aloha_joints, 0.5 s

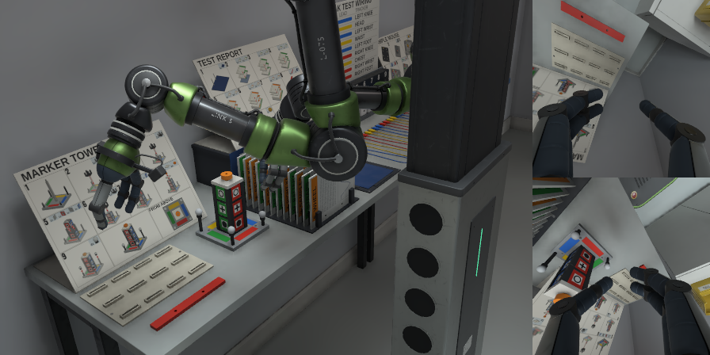R joints -68 -13 115 -41 -88 -78, 291 88 180, 17 33 -93, -86 51 2, 23, tips 0 -20 145, 12 20 147, -12 20 147. L joints 37 -15 132 -33 -88 -107, 328 467 262, 29 10 -95, -35 94 0, 50, tips 0 34 145, 12 -33 147, -12 -32 146. Torso joints 845. Base. Camera -462 914 715, 61 -67 -43, -76 -65 -6
[0.649, -0.268, 2.299, -0.576, -1.528, -1.874, 0.40, 0.000, 0.034, 0.145, 0.012, -0.033, 0.147, -0.012, -0.032, 0.146, -1.181, -0.229, 2.011, -0.723, -1.536, -1.354, 0.18, 0.000, -0.020, 0.145, 0.012, 0.020, 0.147, -0.012, 0.020, 0.147, 0.845, 0.000, 0.000, 0.000]

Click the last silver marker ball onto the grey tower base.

[0.648, -0.269, 2.299, -0.577, -1.528, -1.873, 0.40, 0.000, 0.034, 0.145, 0.012, -0.033, 0.146, -0.012, -0.033, 0.146, -1.181, -0.278, 2.092, -0.691, -1.490, -1.458, 0.18, 0.000, -0.021, 0.145, 0.012, 0.020, 0.146, -0.012, 0.019, 0.147, 0.845, 0.000, 0.000, 0.000]
